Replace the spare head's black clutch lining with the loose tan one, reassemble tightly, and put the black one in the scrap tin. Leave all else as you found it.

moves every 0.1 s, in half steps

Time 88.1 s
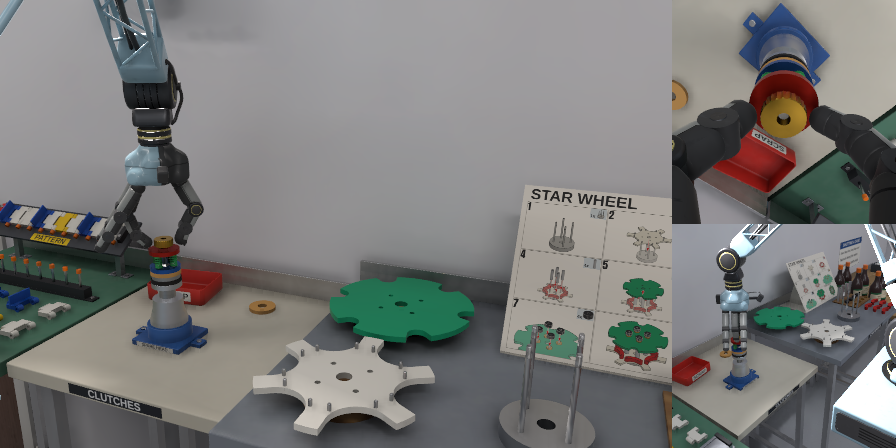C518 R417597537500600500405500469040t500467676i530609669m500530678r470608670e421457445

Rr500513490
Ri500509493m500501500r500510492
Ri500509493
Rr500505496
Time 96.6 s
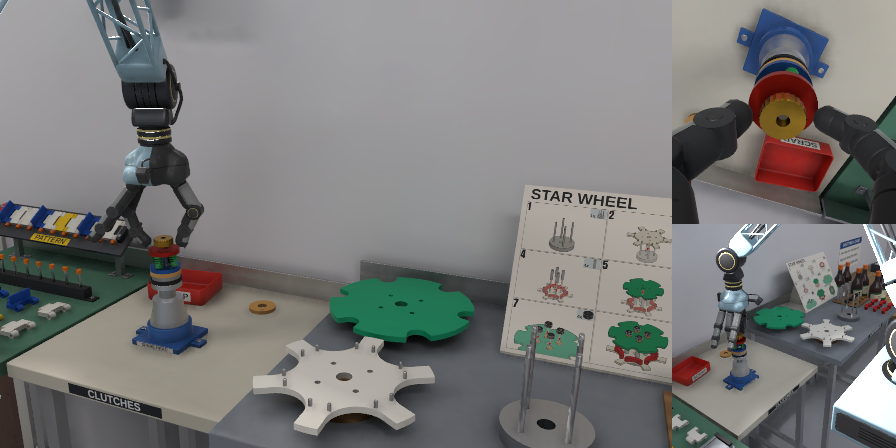C518 R417597537500600500401500514046t500464676i530619662m500533678r470621660e414454447

R500500500500604500500i500505496r500504497
R500498500500604500500
R499500498500602500500i500504496e466492508
R500500500500602500500i500504497
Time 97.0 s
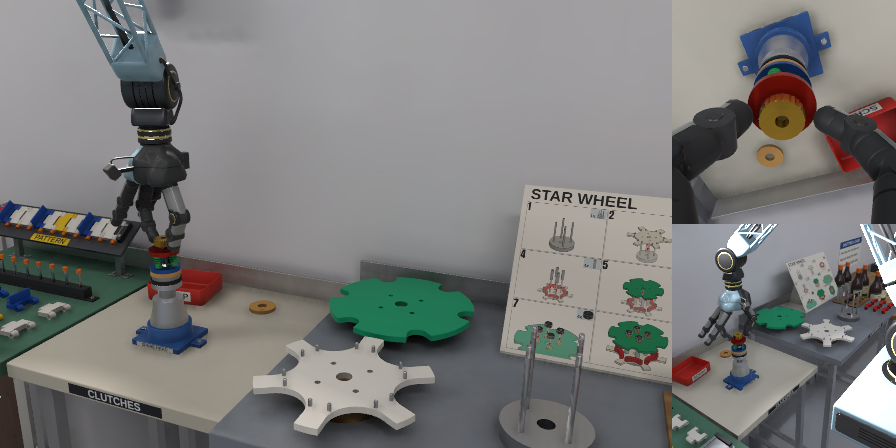C518 R417597537500600500435500576046t500464676i530622660m500533678r470625657e406452449

R500500500502602499500
R500498500502602499500
R499500498500602500500
R502500499500602500500
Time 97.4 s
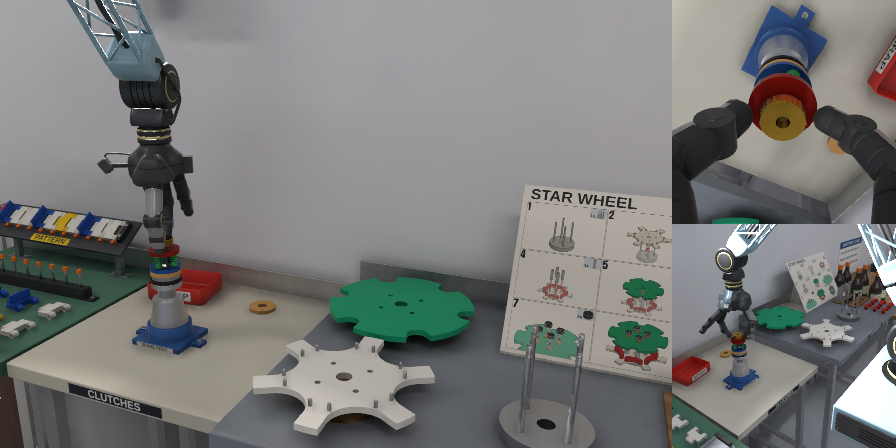C518 R417597537500600500503500600046t500464676i530625657m500533678r470625657e399451451

R500500500500602500500
R497500499500602500500
R499500498500600500500
R500500500500598500500
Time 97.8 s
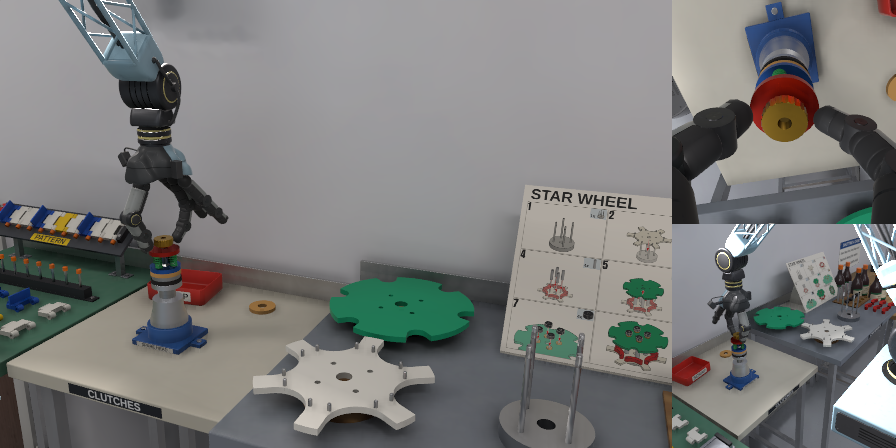C518 R417597537500600500568500573046t500464676i530625657m500533678r470625657e392451454

R500498500500598500500
R500500500500598500500
R500500500502600499500
R500500500502600499500
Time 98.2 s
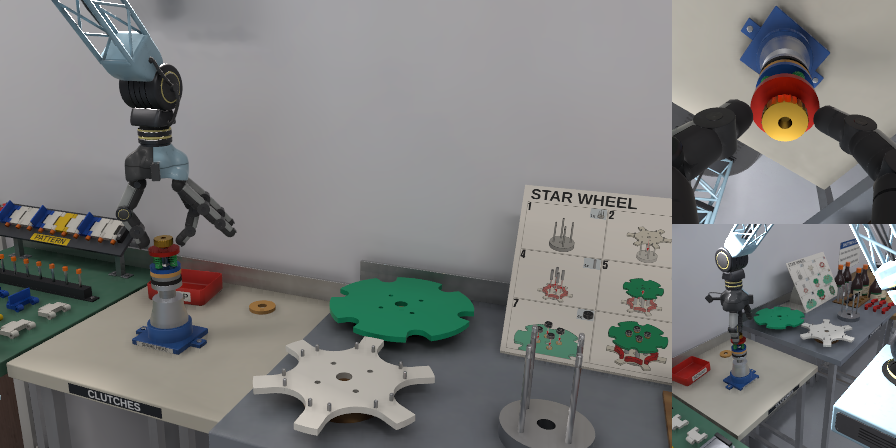C518 R417597537499600500598501521046t500464676i530625657m500533678r470625657e385451456

R500498500500602500500
R500500500500602500500
R500502500500602500500
R499500498500602500500e470504512
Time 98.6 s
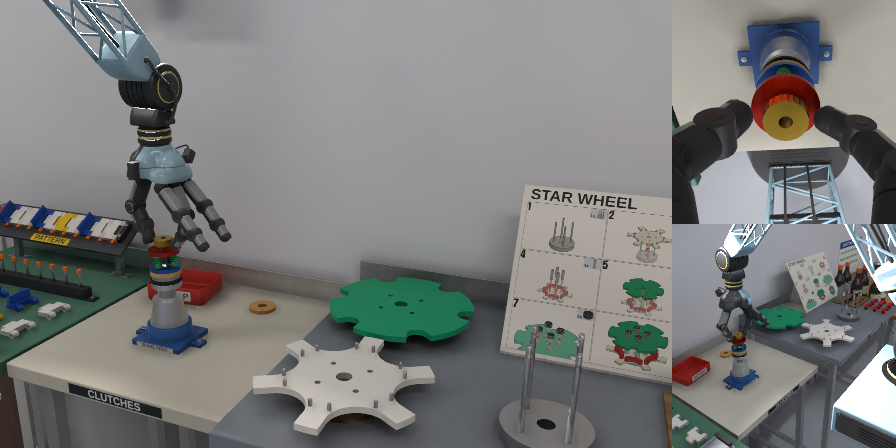C518 R417597537500600501582500443046t500464676i530625657m500533678r470625657e378451459

R499500498500602500500
R500500500500602500500
R500502500500602500500
R500500500500602500500t500503500m500498501
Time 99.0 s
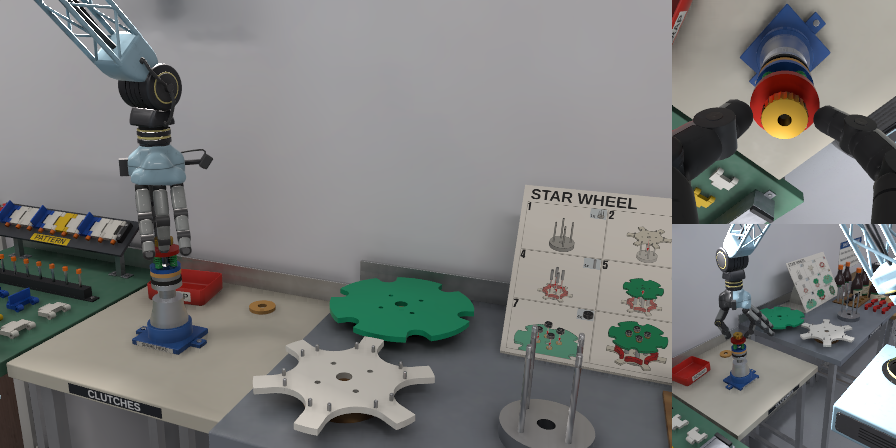C518 R417597537500600500523500403046t500464676i530625657m500533678r470625657e371452461

R500500500500602500500t500506500m500495501
R500500500500598500500t500510500m500492500
R500500500500566500500t500511500m500489500
R500500500500528500500t500503499i500499501m500495498
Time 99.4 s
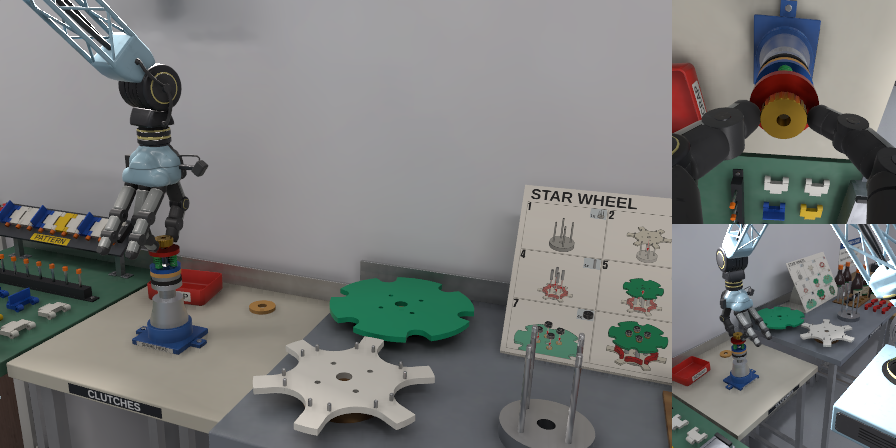C518 R417597537500600500464500407035t500470676i530625657m500528678r470625657e364454464

Rt500506498i500494505m500490497r500497503
Rt500510496i500493506m500484494r500493506
Rt500511496i500493506m500484494r500491508
R502498499500480500500t500512496i500492506m500483494r500492507
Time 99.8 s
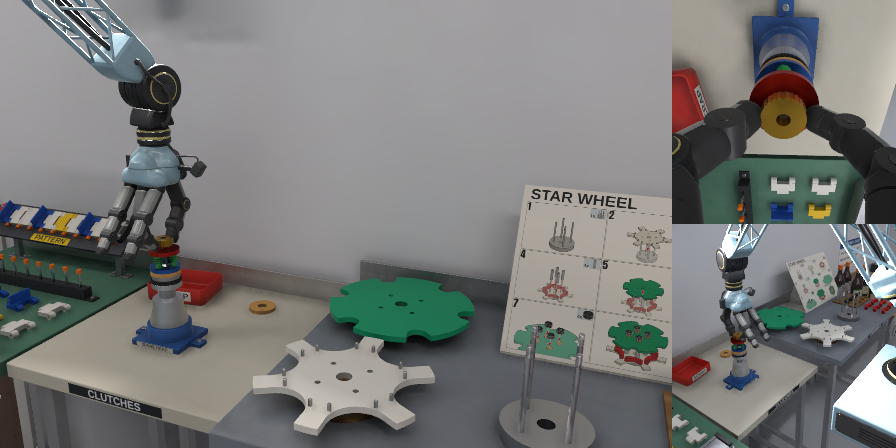C518 R417597537500600500459500409030t500472676i530619662m500525678r470619662e363455465

R502498499500444500500i500492506r500492506
R502498499500412500500i500492506r500492505
R502498499500398500500i500492505r500494504
R500498500500396500500i500492505r500493504
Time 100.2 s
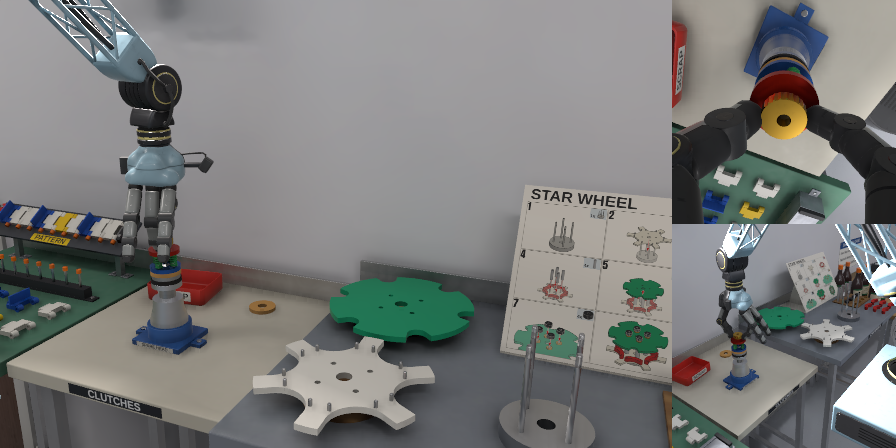C518 R417597536500600500510500400030t500472675i530610669m500525677r470609669e369453462

R500498500500396500500i500492505r500492505
R501498502500398500500i500492505
R501498502500398500500i500493504r500494503
R501498502500398500500
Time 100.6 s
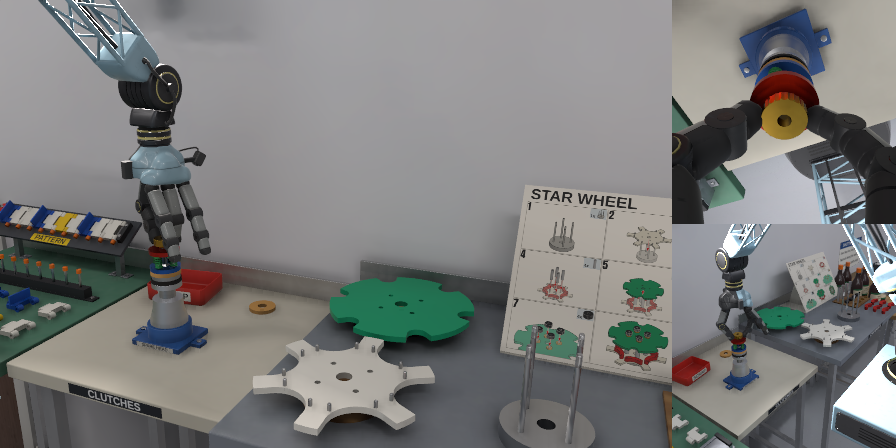C518 R417597536500600500574500432030t500473675i530600674m500525678r470602674e376452460

R501498502500396500500
R501498502500396500500r500497501
R499498503500398500500
R499498503500400500500i500499500r500496501
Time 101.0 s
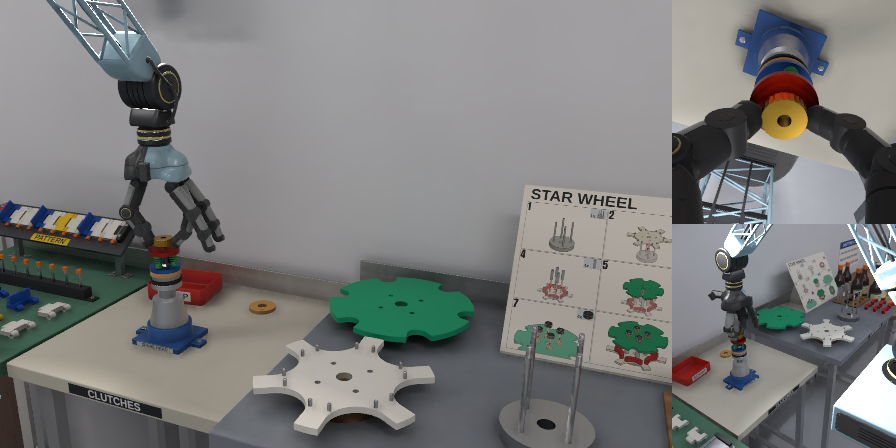C518 R417597536500600500600500499030t500473675i530598675m500525678r470597675e383451457

R499498503501400502500e541498484
R499498503501400502500
R499498503500402500500i500498501r500499501
R497500504500402500500
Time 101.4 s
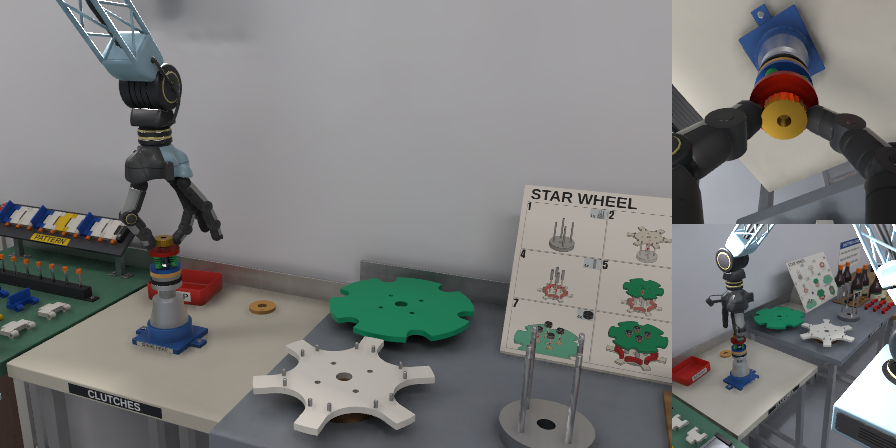C518 R418597536500600500577500564029t500473675i530597675m500525678r470595676e391450454

R497500504500402500500
R497498504498400501500
R496500502498400501500
R496500502498398501500
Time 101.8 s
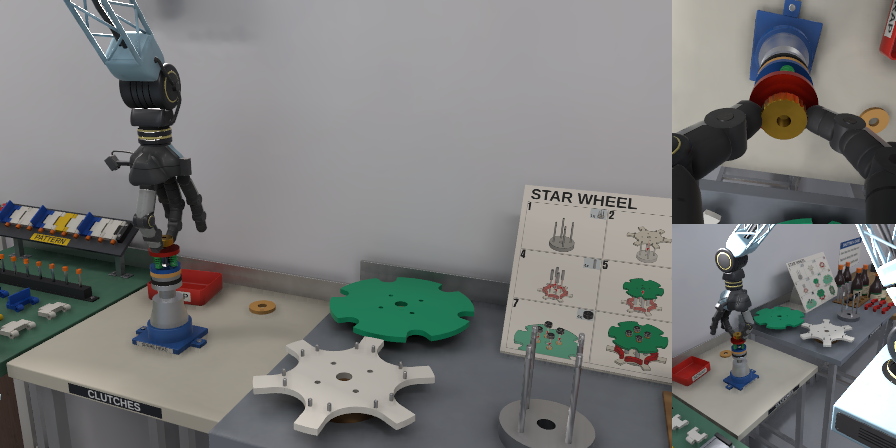C518 R418597536501600500526500596029t500472675i530595676m500525677r470594677e397451452

R496500502501398502500
R496500502500398500500
R496500500500398500500
R496500500498396501500
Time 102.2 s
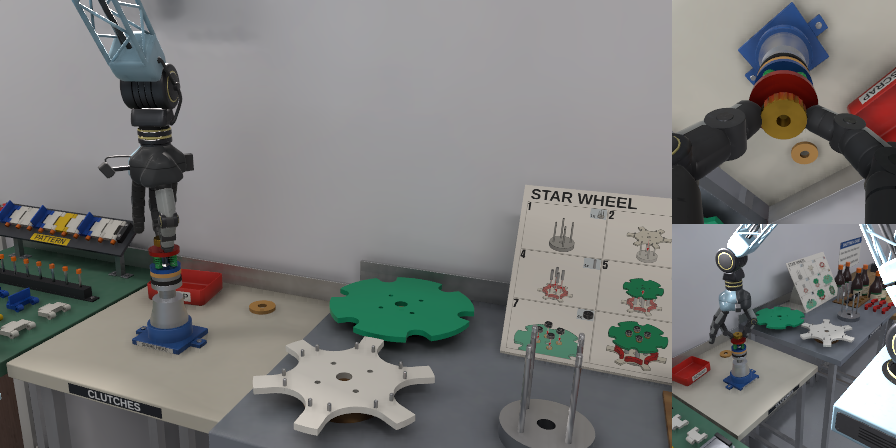C518 R418597537501600500456500590029t500472675i530595676m500525677r470594677e404452450

R497500499498396501500e547512486
R497500499498398501500
R497500499500398500500
R497500499500398500500
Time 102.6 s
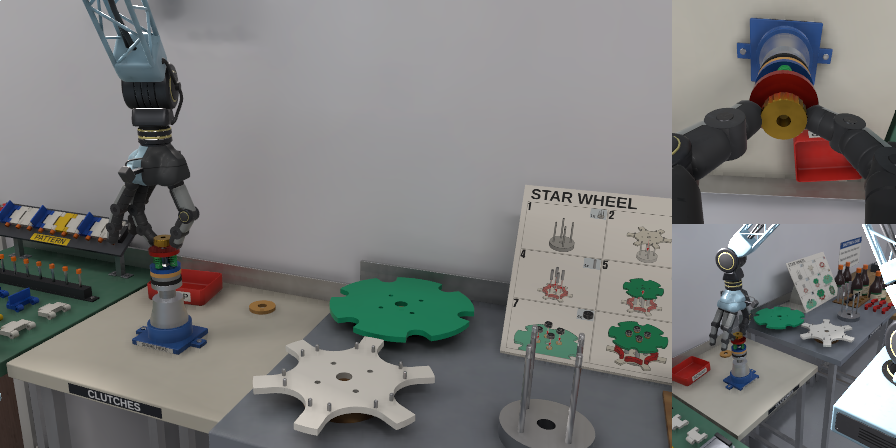C518 R417597537500600500404500529029t500472675i530595676m500525677r470594677e413454447

R497500499500396500500
R499500498498408501500t500508498m500489497
R499500498498446501500t500502500m500497500
R500500500500482500500t500499500m500501500
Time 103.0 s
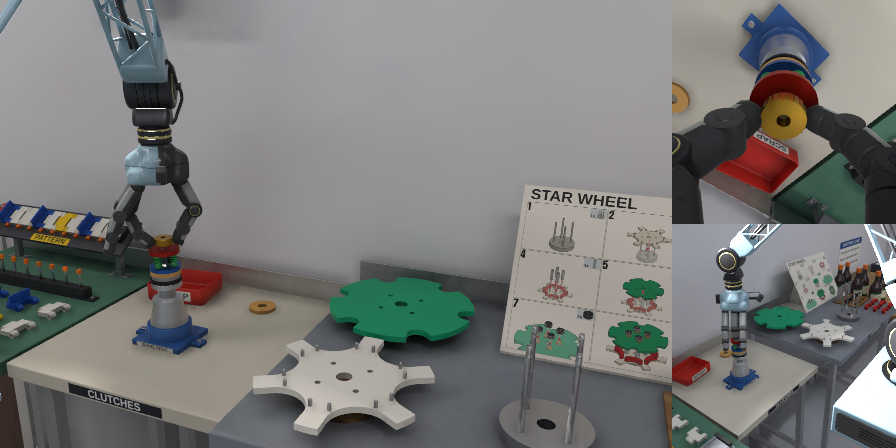C518 R417597537500600500404500472030t500472676i530595676m500525678r470594677e420457445

hold
Rt500499499m500501499
hold
Rt500496500m500503500
Rt500493500i500512493m500507500r500513493
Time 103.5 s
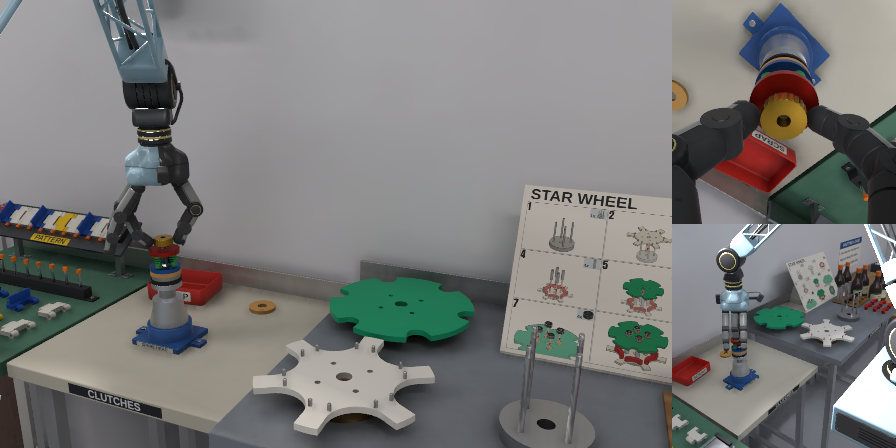C518 R417597537500600500405500470036t500469675i530595676m500528677r470594677e420457445

R500500500500504500500i500517491r500517491
R500500500500536500500t500496501i500523486m500504501r500517490
R500500500500574500500i500516489r500516489
R500498500500598500500r500514489
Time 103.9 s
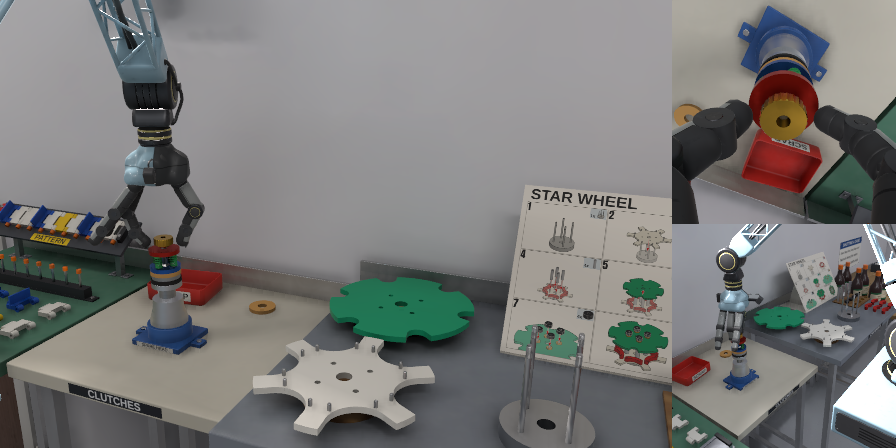C518 R417597537500600500400500503047t500464676i530618663m500534678r470615665e417455446

R499498498500604500500i500505496r500511491
R501500497500604500500t500501500i500505496r500507494
R500500500500602500500
R500500500500602500500i500505496
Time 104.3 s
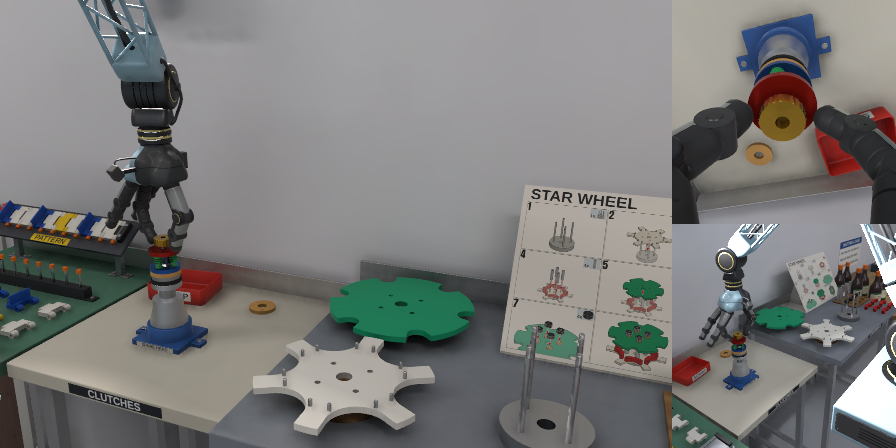C518 R417597537500600500428500569046t500464676i530622660m500533678r470624657e408453448

R500500500500602500500
R499498498500602500500
R500498500500602500500i500502498r500501500
R500500500500602500500
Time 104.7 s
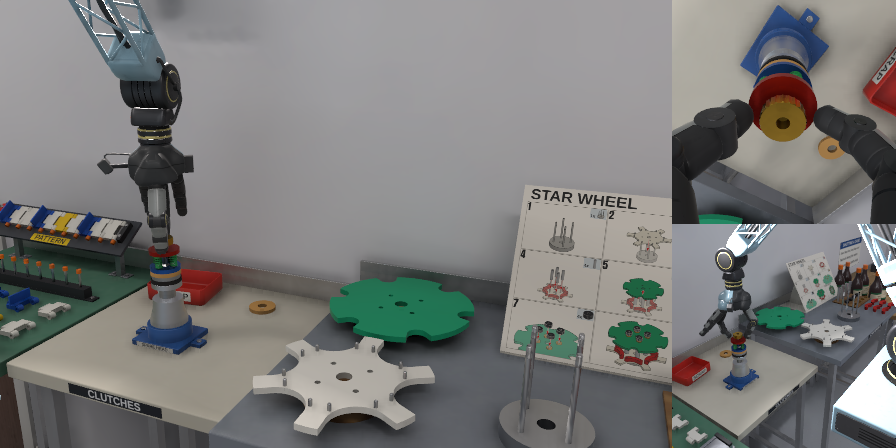C518 R417597537500600500492500600046t500464676i530623659m500533678r470625656e401451451

R500500500500602500500
R500500500502602499500i500503497
R499500498502602499500
R499500498500602500500
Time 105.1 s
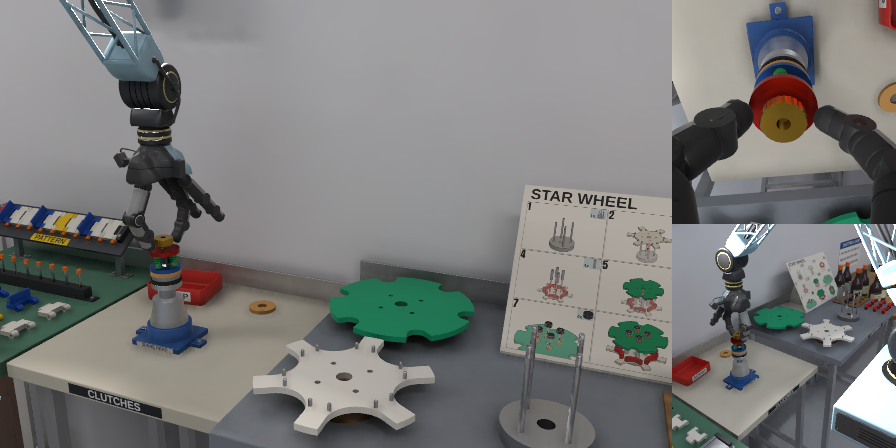C518 R417597537500600500560500580046t500464676i530622659m500533678r470625657e393451453

R500500500500600500500
R500500500500598500500e474500511
R499500498500598500500
R501498497500598500500
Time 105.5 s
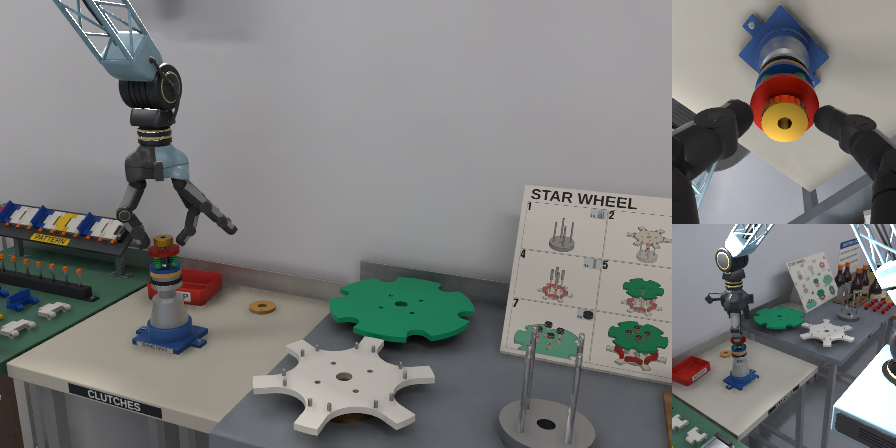C518 R417597536500600500598500522046t500464676i530622659m500533678r470625657e387451455

R500500500500600500500
R498500501500602500500
R500500500500602500500
R500500500500602500500
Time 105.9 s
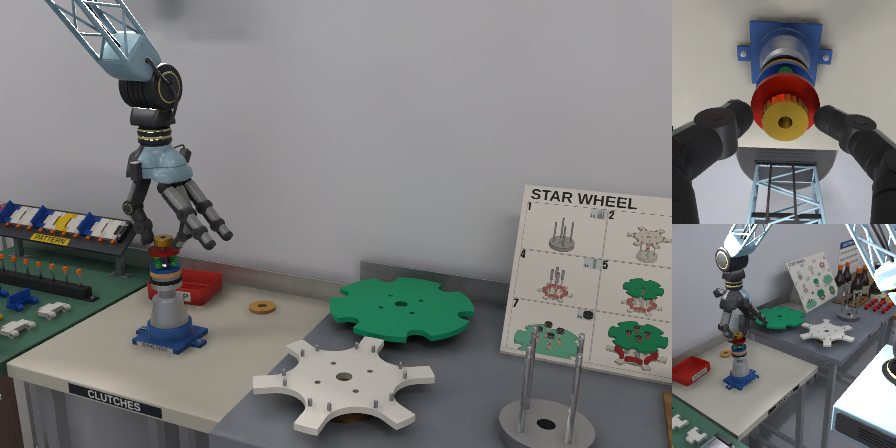C518 R417597536500600500588500452046t500464676i530622659m500533678r470625657e380451458

R500500500500602500500
R500500500500602500500
R500500500500602500500
R500500500500602500500
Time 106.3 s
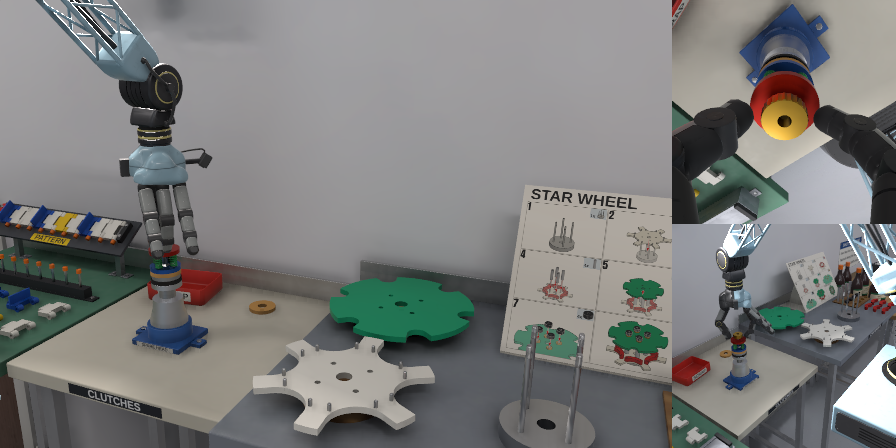C518 R417597536499600500534501406046t500464676i530622659m500533678r470625657e373452461

R500500500499602498500t500503500i500502498m500497500
R500500500499602498500t500506500m500494500
R499500498500600500500t500509500m500491500
R500500500500570500500i500503497m500494500
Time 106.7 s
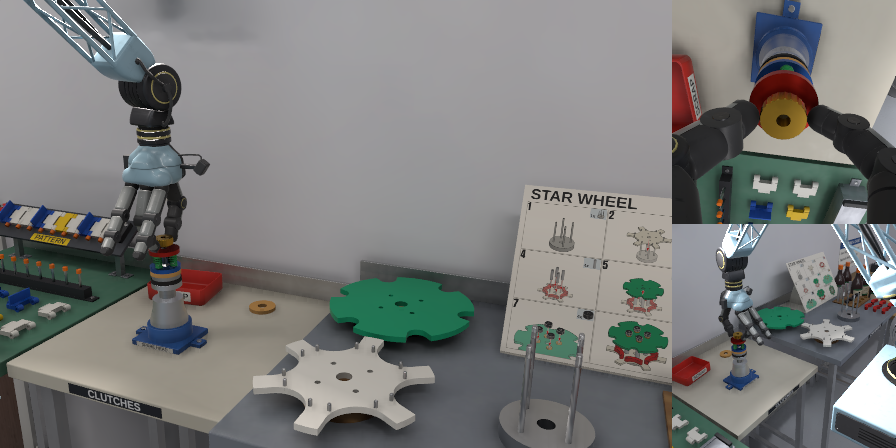C518 R417597536500600500464500407034t500470676i530621660m500527678r470625657e364454464

R502500499500530500500t500506500m500494500
Rt500502499m500497499
Rt500506498i500502498m500490497r500498502
R500500500500500500500t500510496i500498502m500483494r500494505
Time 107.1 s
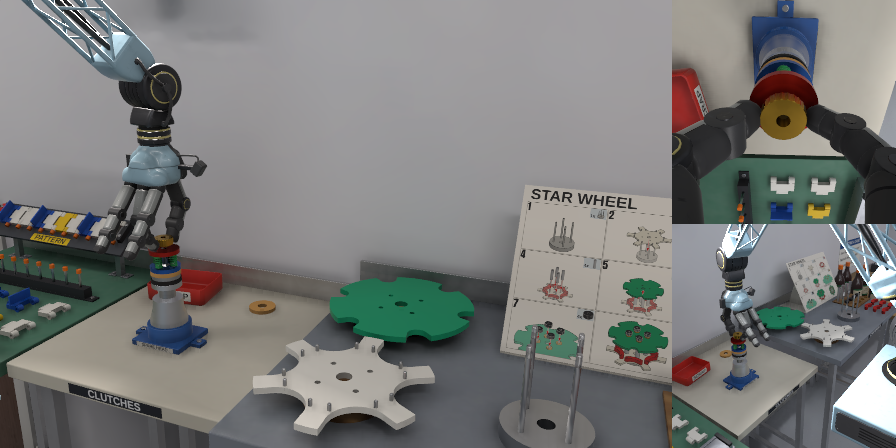C518 R417597537500600500459500409032t500471676i530621661m500526678r470625657e363455465

R500500500t500512496i500494505m500481493r500492507
Rt500513496i500492506r500492507
R500500500500484500500t500512496i500492506r500492506
R500500500500448500500i500494505r500492506
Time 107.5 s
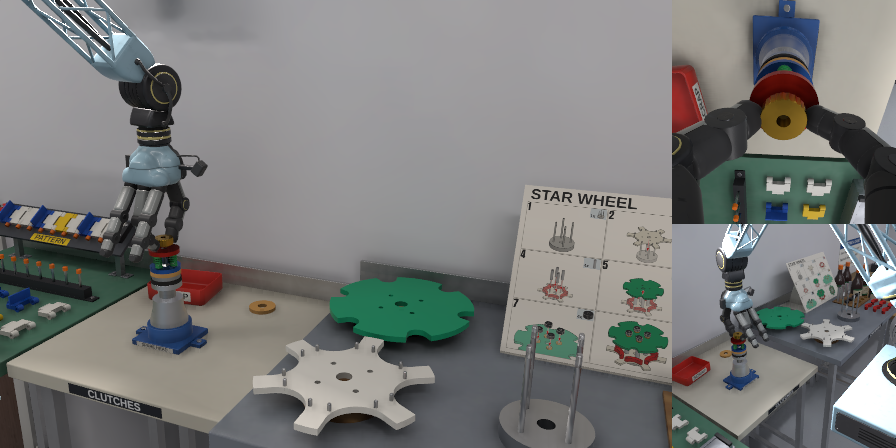C518 R417597537500600500466500406029t500472676i530612667m500525678r470614666e363455465

R502498499500414500500i500494504r500492505
R502498499500398500500i500496502r500492505
R500498500500396500500
R500500500500398500500r500493504e544490480
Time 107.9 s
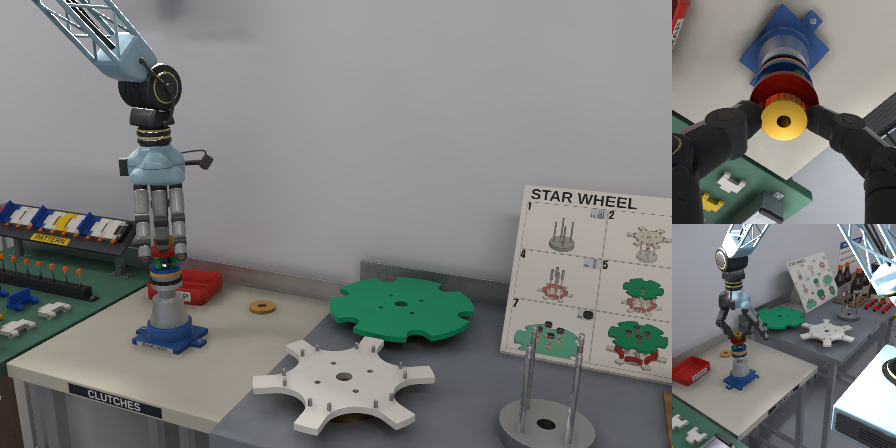C518 R417597536500600500526500403029t500472676i530603673m500525678r470606671e370453462

R501500502500398500500
R501498502500398500500
R501498502500396500500r500496502
R501500502500396500500
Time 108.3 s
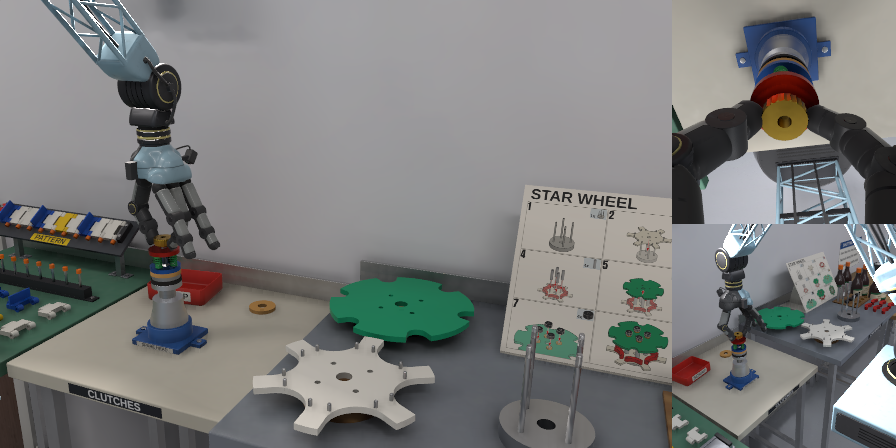C518 R417597536500600500588499453029t500473675i530602674m500526678r470600674e378451459

R501500502501398502500
R501500502501398502500t500511497m500481494r500497501
R499500503500398500500
R499500503500400500500
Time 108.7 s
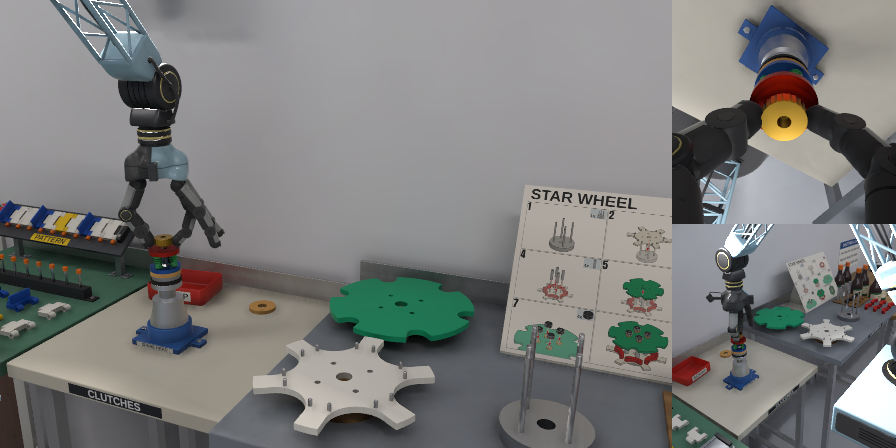C518 R417597536500600500599500515029t500473676i530602674m500525678r470597675e385451456

R499500503500402500500r500497501
R499500503500402500500
R497500504500402500500
R496500502498400501500
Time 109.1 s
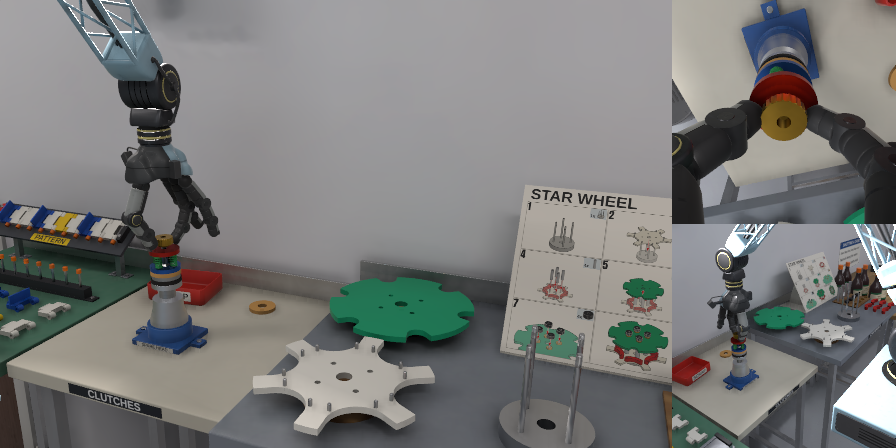C518 R418597536501600500560499580029t500472676i530602674m500525678r470595676e392451454

R496500502498400501500
R496500502500400500500
R496500502500400500500
R498500501498398501500
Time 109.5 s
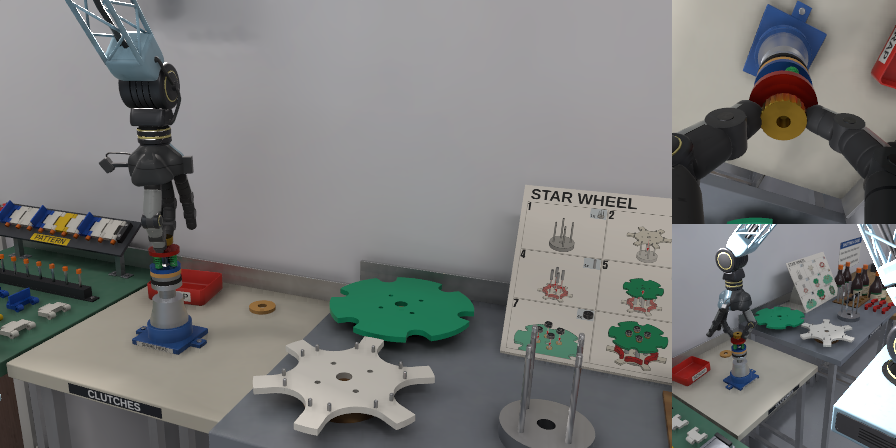C518 R418597537501600500493500600029t500472676i530602674m500525678r470594676e398451451

R498502501498398501500e546506489
R496502500498398501500
R497500499498398501500
R498500501498396501500
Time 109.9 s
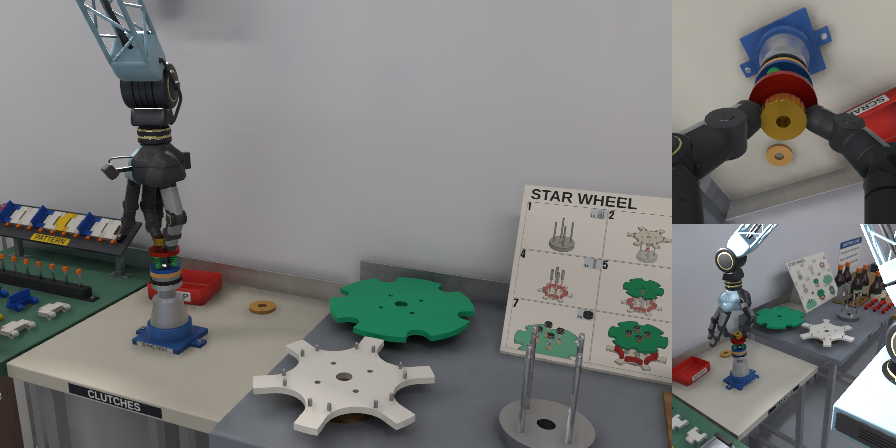C518 R417597537501600500428501570029t500472676i530602674m500525678r470594676e407452449

R497500499500396500500
R499502498501398502500
R499502498500398500500
R500500500498398501500
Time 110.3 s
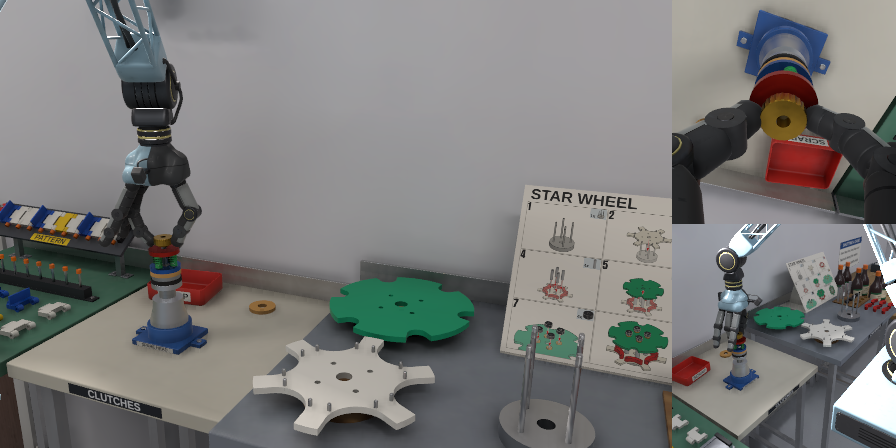C518 R417597537500600500401500513029t500472676i530602674m500525678r470594676e415454446

R500500500498406501500
R500498500500442500500
R500496500500478500500
hold
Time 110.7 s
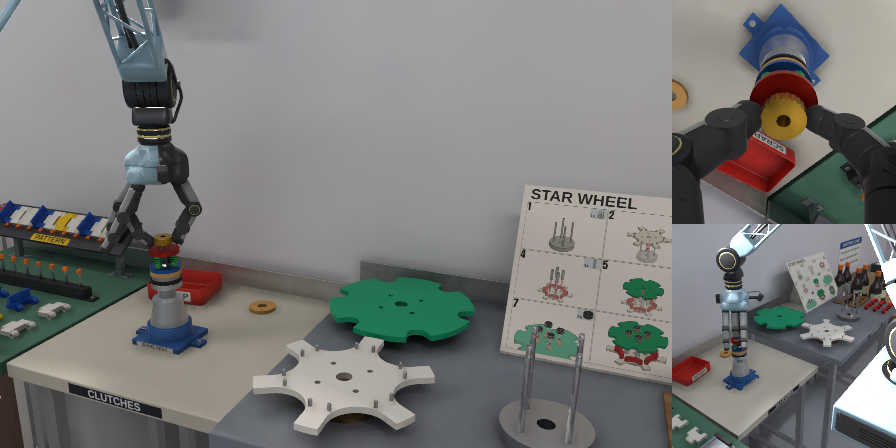C518 R417596537500600500405500469029t500472676i530602674m500525678r470594676e420456445

R500498500
hold
hold
R500496500
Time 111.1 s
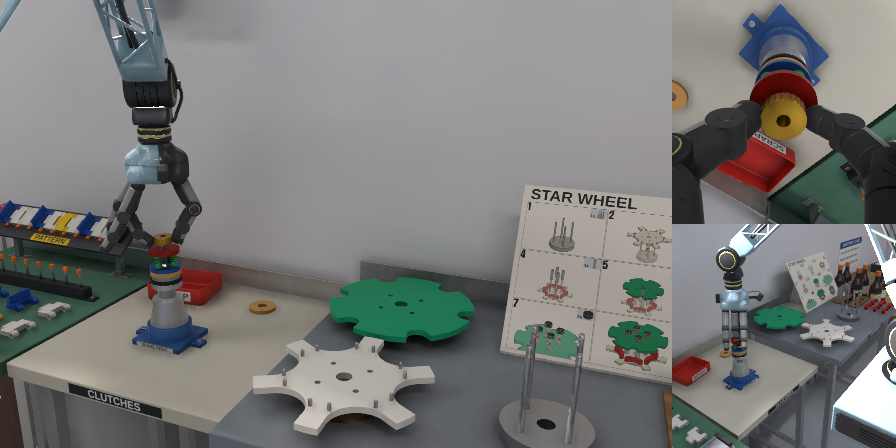C518 R417596537500600500405500470029t500472676i530602674m500525678r470594676e420456445

R502488499
R504478494
R513472480
R524472463
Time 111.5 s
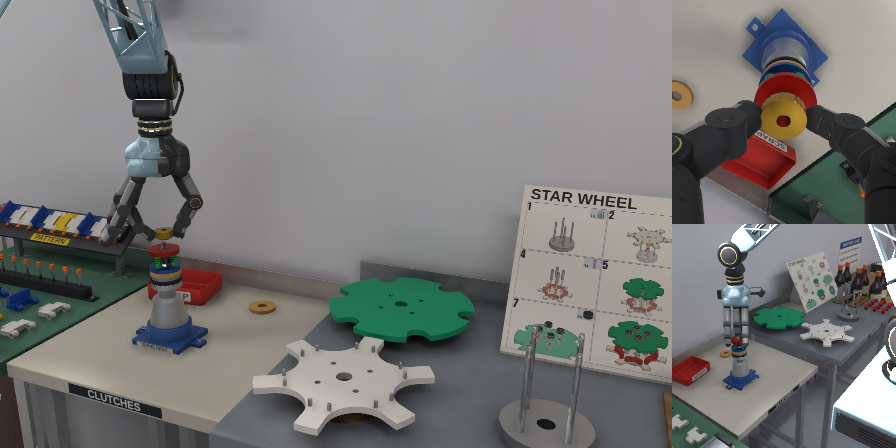C518 R419592534500600500405500470029t500472676i530602674m500525678r470594676e419454442

R539484443
R546500430
R545524433
R536546446
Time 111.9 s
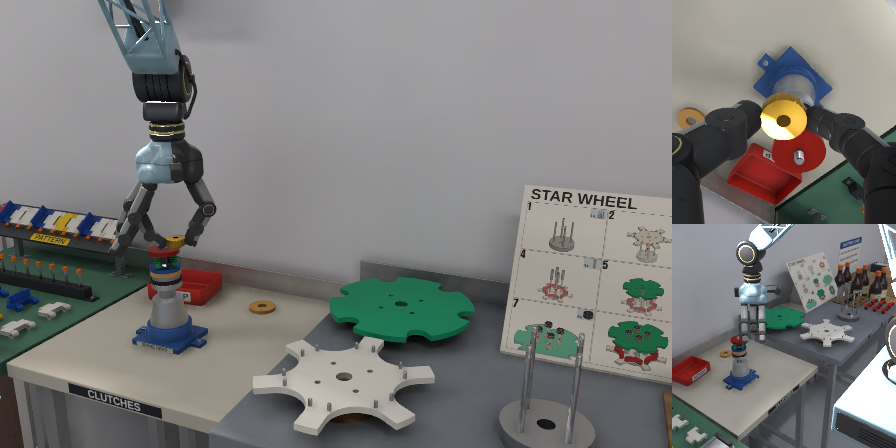C518 R428594522500600500405500470029t500472676i530602674m500525678r470594676e420450433

R526576463
R520596472
R514606479
R514606478
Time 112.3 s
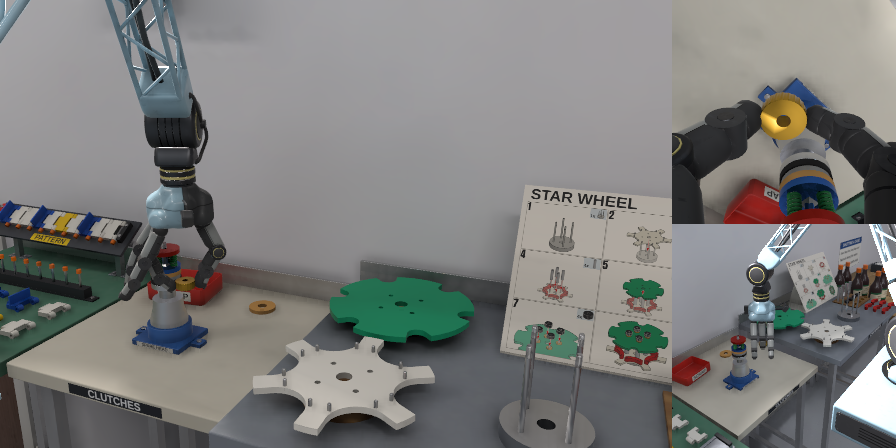C518 R432613516500600500405499470029t500472676i530602674m500525678r470594676e427456438

R514604478
R515604477
R514600479
R513592480
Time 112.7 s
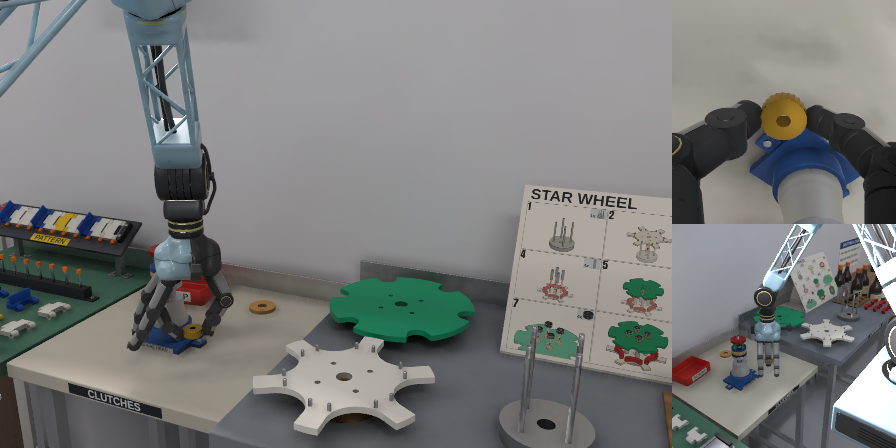C518 R435634512499600500405499470029t500472676i530602674m500525678r470594676e434466448

R508570485
R505548488
R504528494
R501520497
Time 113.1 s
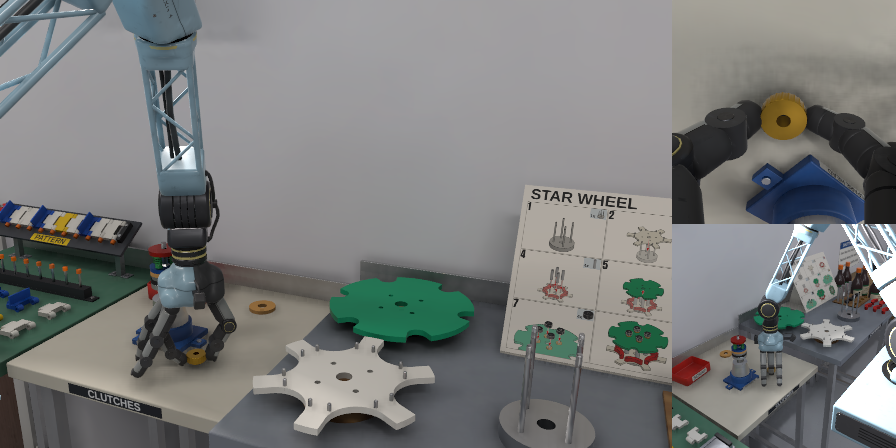C518 R436644510500600500405500470029t500472676i530602674m500525678r470594676e436473454

R500516500
R500514500t500509497i500505497m500486495
Rt500503499i500502499m500495499
R500510500t500499500i500501500m500500501
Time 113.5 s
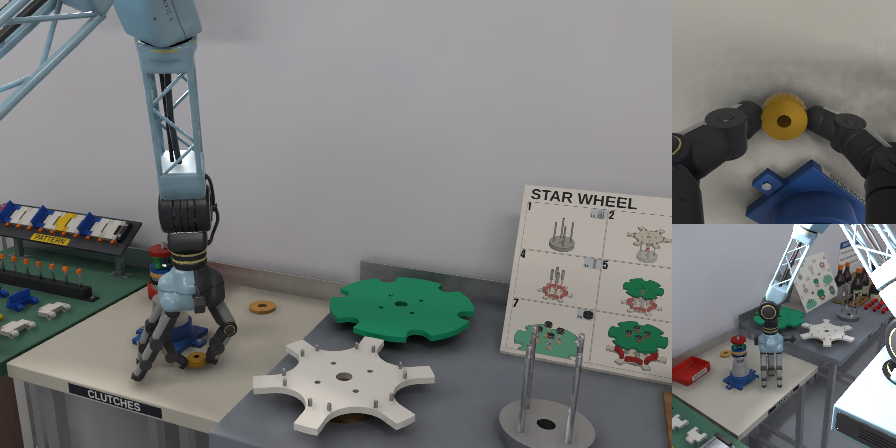C518 R436645510500600500405500470030t500473675i530603674m500525678r470594676e436474455

Ri500499500m500501500
Rt500498500
Ri500498501m500502500
Rt500496501i500501500m500504501r500506497
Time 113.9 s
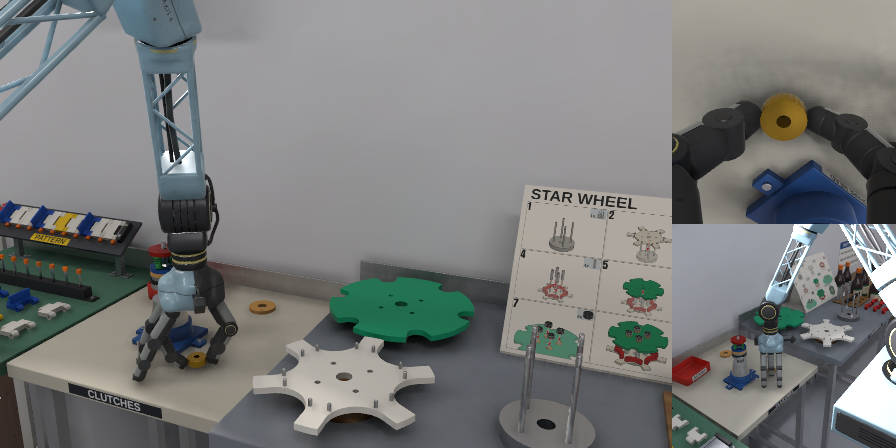C518 R436645510500600500405500470032t500471675i530601674m500526677r470594676e436474456

Rt500491501i500509495m500509501r500514493
Rt500487501i500514491m500513501r500517491
Rt500486501i500518487m500514501r500516490
Rt500487501i500513490m500513501r500516489
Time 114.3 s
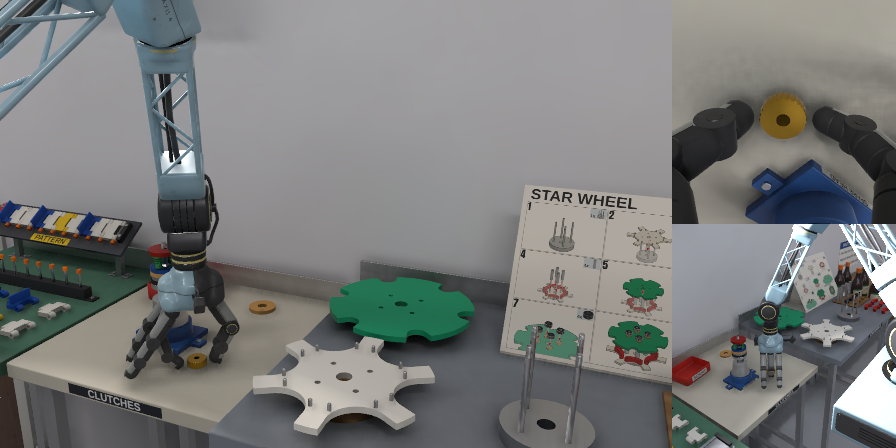C518 R436645510500600500405500470047t500463675i530616665m500533677r470612667e436474456

R500506500t500490501i500506495m500510502r500513490
R499496498t500488501i500505496m500513502r500509493
R499480498t500486501i500505496m500516502r500504497
R496448504t500491500i500505496m500517500r500504496
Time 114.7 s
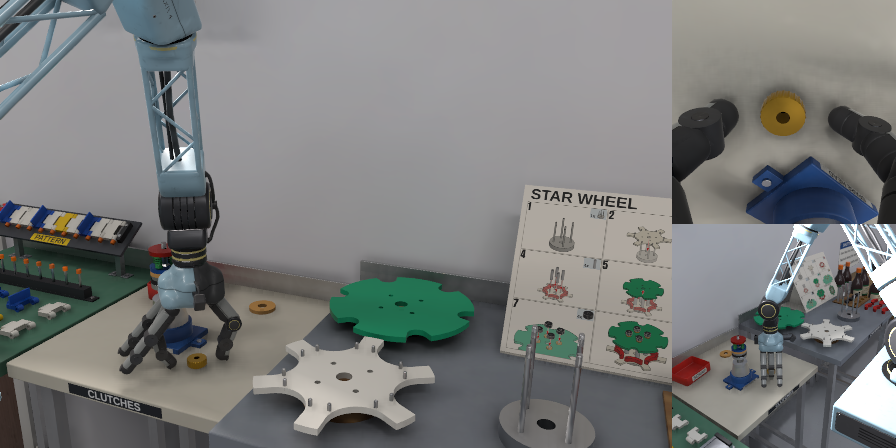C518 R436644510500600500405500470069t500453676i530619662m500545679r470622659e436473454

R491418513t500499500i500505496m500503500r500502498
R487400520t500503500i500503497m500496500
R485392523m500493500
R484388526t500503500
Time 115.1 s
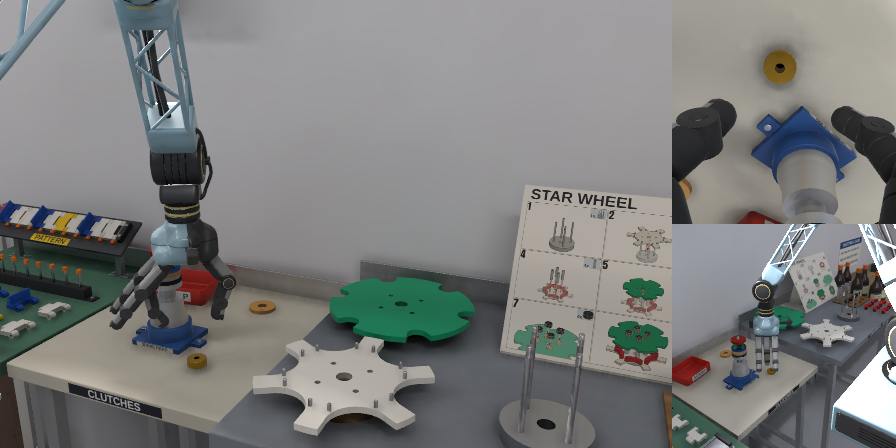C518 R433622514500600500405500470072t500451676i530624658m500547679r470624657e431463444

R482388527
R483390529
R479392530
R473412540
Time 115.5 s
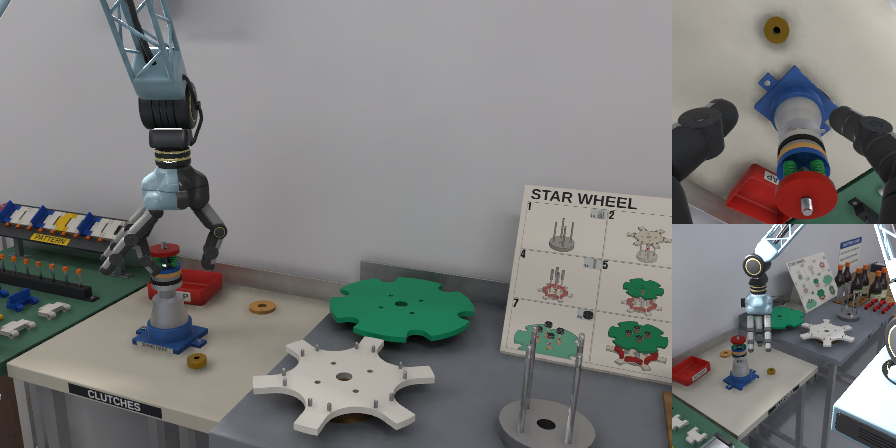C518 R430603519500600500405500470070t500452676i530624657m500546678r470624657e423453435

R464438554500498500500
R456470569e495510529
R451488576
R460498562
